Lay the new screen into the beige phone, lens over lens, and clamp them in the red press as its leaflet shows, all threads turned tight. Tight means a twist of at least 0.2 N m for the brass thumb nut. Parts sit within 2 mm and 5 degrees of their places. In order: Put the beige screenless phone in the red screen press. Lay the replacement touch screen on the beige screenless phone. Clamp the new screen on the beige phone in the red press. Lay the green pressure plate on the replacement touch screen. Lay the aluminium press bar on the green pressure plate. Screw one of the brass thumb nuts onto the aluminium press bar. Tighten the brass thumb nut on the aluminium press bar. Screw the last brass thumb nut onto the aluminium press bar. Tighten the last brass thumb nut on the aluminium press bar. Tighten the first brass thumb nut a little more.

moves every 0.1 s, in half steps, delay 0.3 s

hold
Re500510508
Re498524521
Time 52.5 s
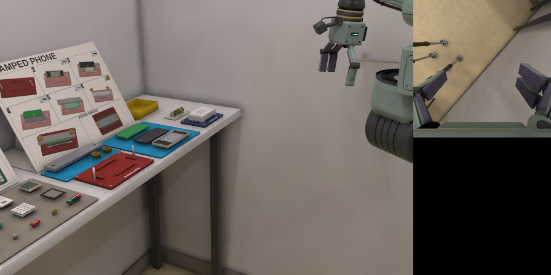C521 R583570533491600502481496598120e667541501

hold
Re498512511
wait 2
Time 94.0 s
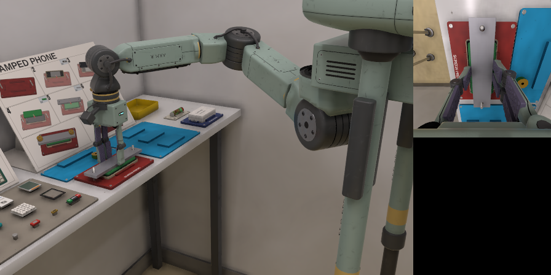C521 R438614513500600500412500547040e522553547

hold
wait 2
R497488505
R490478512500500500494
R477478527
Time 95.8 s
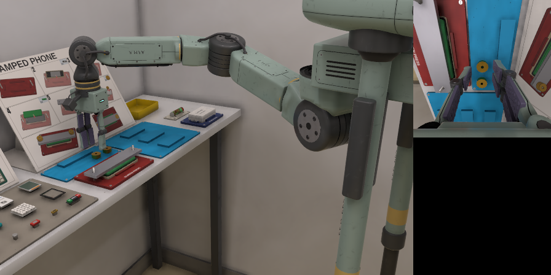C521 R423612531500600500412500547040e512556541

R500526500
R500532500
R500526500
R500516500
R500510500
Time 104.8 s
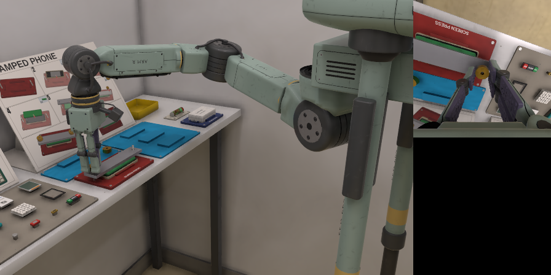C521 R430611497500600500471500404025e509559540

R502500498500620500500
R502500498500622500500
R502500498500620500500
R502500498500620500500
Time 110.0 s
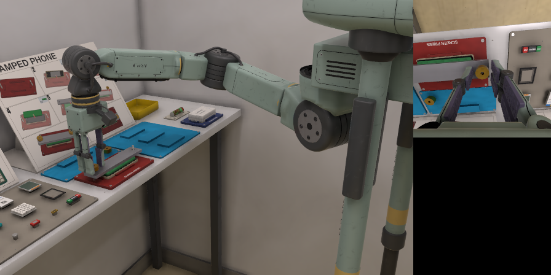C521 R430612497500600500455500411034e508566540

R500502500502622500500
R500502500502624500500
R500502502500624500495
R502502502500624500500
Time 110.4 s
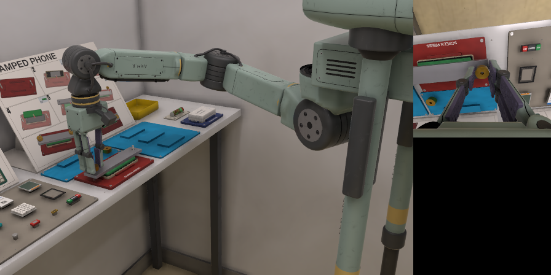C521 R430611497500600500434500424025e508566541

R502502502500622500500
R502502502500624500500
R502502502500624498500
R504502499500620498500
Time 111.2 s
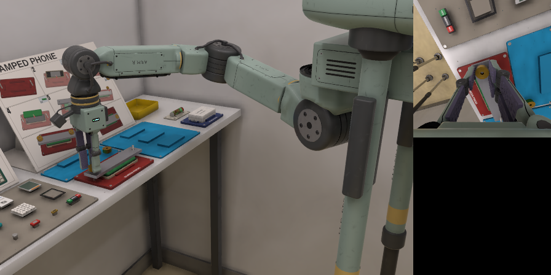C521 R430612497499600500441500581025e509560540

R504502499500622498500
R503502497500620498500
R503502497500622498500
R503502497500620498500
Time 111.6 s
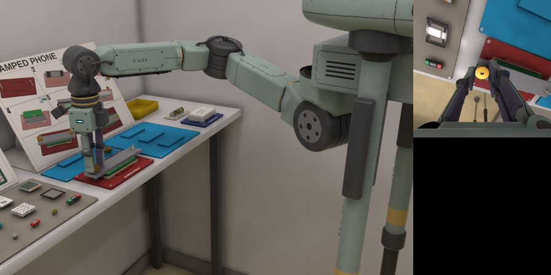C521 R430612497499600500527500596025e510557540

R503502497500620498500
R502502498500620498500e501482494
R502502498498622498500
R502502498498622500500
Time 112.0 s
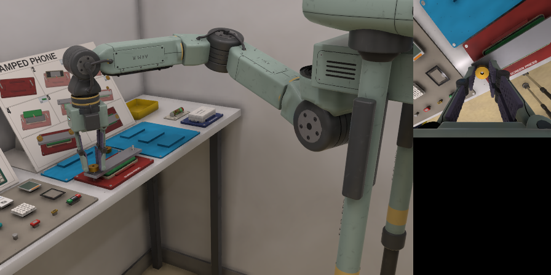C521 R430612497499600500592501540025e510552539

R502502498500614500500
R500502498500572498500
hold
R500500498500504500500
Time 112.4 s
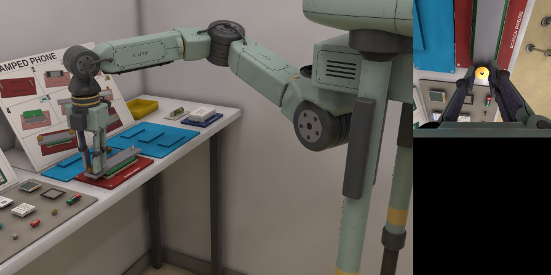C521 R430612497499600500589500453025e511547537

hold
hold
R500500498500450500510
R500500498500400500508
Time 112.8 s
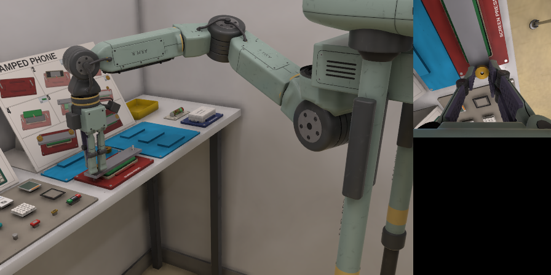C521 R430612497500600500569500428025e511545536

R500500498498378500500
R500500500500376500500
R500500500500376500500
R500500498500378500500
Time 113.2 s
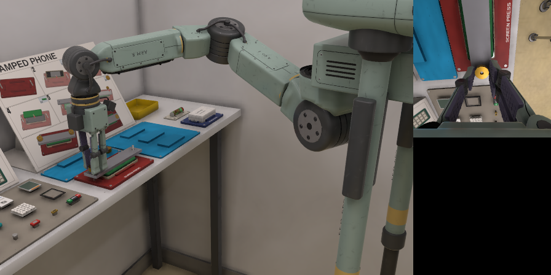C521 R430612497500600500589500455030e511547537

R500500498500378500500e495530507
R500502500500378500500
R500502500500376500500
R500500500500376500500
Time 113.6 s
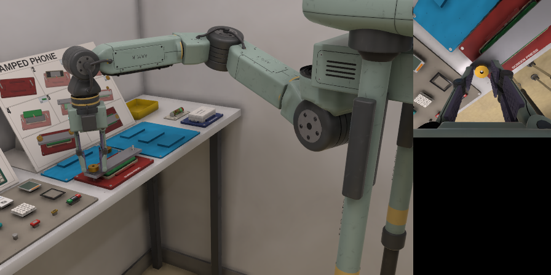C521 R430612497500600500591500542033e510552539

R500498500500378500500
R500500500500378500500
R500500500500378500500
R500500500500376500500
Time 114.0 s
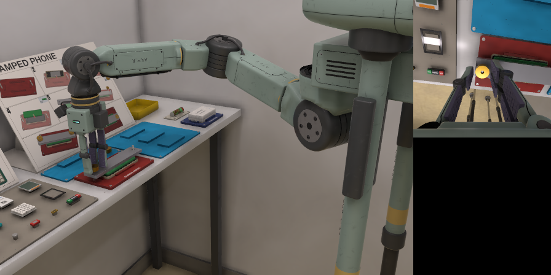C521 R430612497500600500524500597033e509557540

R502502500500376500500
R500500500500376500500
R500500502500378500500
R500500500500376500500
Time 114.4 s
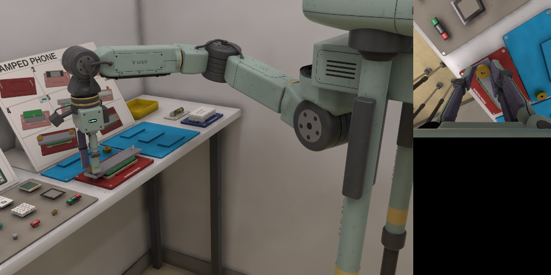C521 R430612497500600500440500580033e509560540

R500502500500380500500
R500500500500376500500
R500500502500380500500e498516500
R500500500500378500500
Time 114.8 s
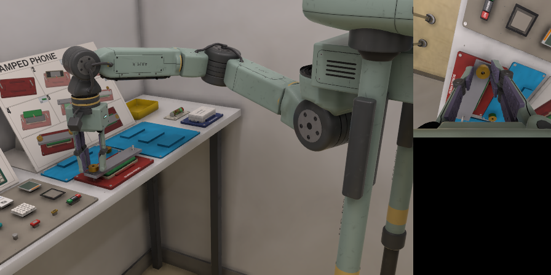C521 R430612497500600500400500503033e508563540

R500500500500380500500
R498498500500396500488
R500500500500476500500
R500502500500566500500
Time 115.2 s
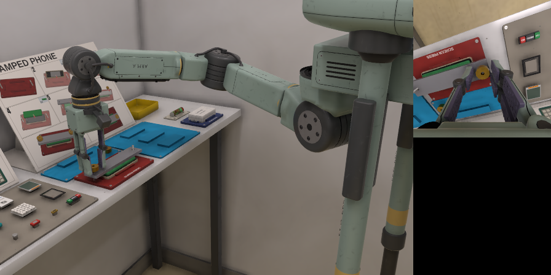C521 R430612497500600500436500423033e508566540

R500500500500612500500
R500500500500622500500e500494500
R500500500500624500500
R500500500500622500495
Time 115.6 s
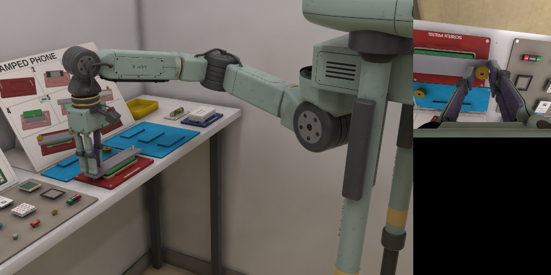C521 R430612497500600500453500412025e508566540

R502500500500624500500
R502500500500622500500
R502500500500624500500
R502500500500622498500
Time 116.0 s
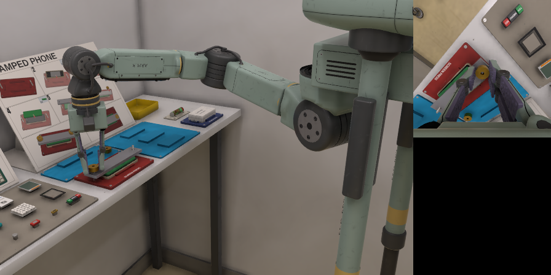C521 R430612497500600500402500482025e508564540

R502500500500622498500
R502500500500622498500e502488498
R502500500500622498500
R502500500500622498500
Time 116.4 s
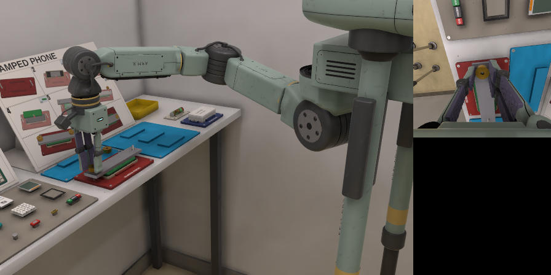C521 R430612497499600500425500566025e509561540

R504500499500620498500
R504500499500620500500
R504500499500620498500e502486498
R502500500500622498500
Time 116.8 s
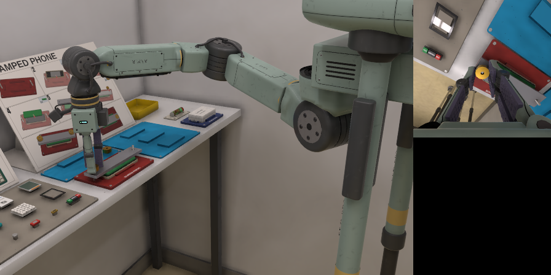C521 R430612497500600500505500600025e509558540

R502500498500622498500
R502500498500624498500
R502500498500622498500
R502500498500622500500
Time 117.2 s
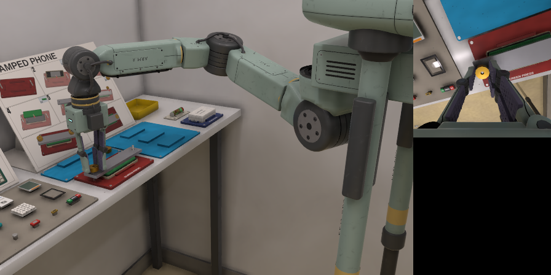C521 R430612497499600500580501560025e510554539

R502500498500620500500
R502500498500616500500
R502500498500572498500
R502500498500526498500
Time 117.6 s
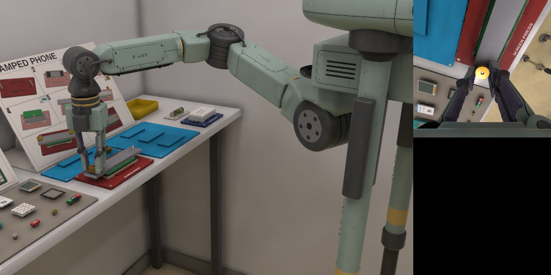C521 R430612497500600500597500475024e511549538

hold
hold
R500500500500500500500
hold
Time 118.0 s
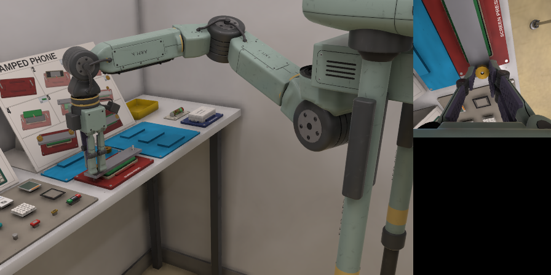C521 R430612497500600500569500428024e511545536

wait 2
R500500498500448500510
R502500498500398500509
R502500498498380500500
R500500500500378500500
R498500500500378500500
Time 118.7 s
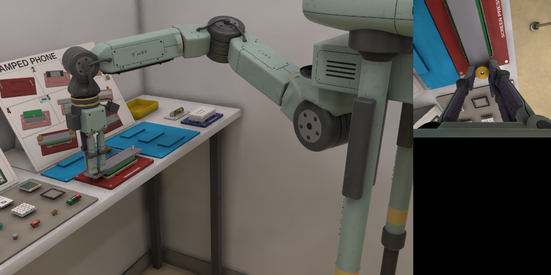C521 R430612497500600500578500438026e511546537

R500500498500378500500
R500500500500380500500
R502500500500380500500
R500500500500380500500
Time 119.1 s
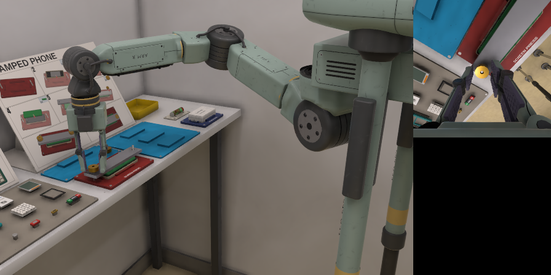C521 R430612497500600500597500522034e510551538

R500500500500378500500
R500500500500378500500
R500500500500378500500
R502502500500376500500
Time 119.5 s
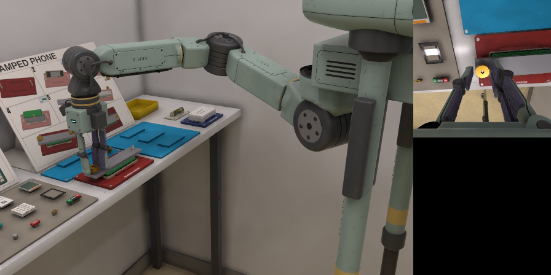C521 R430612497500600500544500590034e510556539

R500500500500380500500
R500500500500376500500e497524503
R500500500500378500500
R500500500500378500500
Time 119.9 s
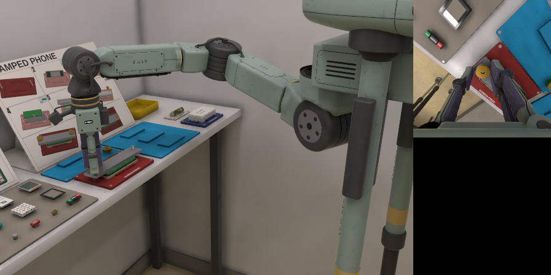C521 R430612497500600500458500591034e509559540

R500500500500378500500
R500500500500378500500
R500500502500378500500
R500500500500378500500
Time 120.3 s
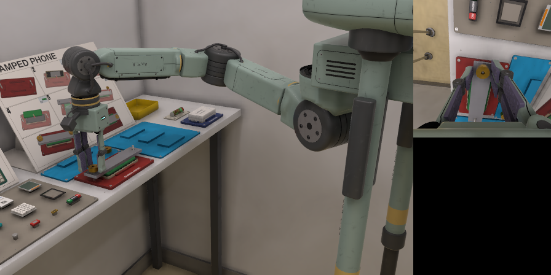C521 R430612497500600500403500524034e508563540

R500502500500376500500
R500502500500376500500
R500500502500396500487
R500498500500476500500
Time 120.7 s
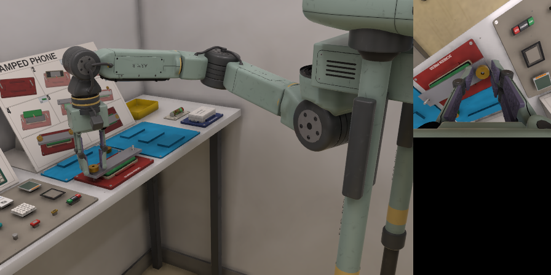C521 R430612497500600500420500440034e508565540

R500500500500568500500
R500500500500612500500e500498500
R500500500500620500500
R500500500500622500500
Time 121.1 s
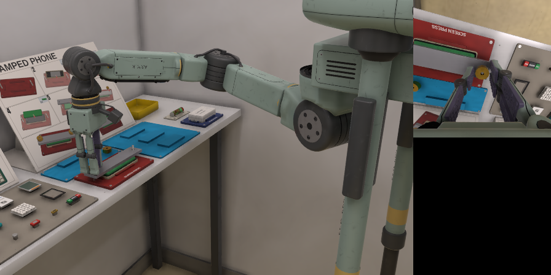C521 R430612497500600500469500405026e508566540

R500500500500622500500
R500500500500624500500
R502500502500624500500
R502500502500622500500
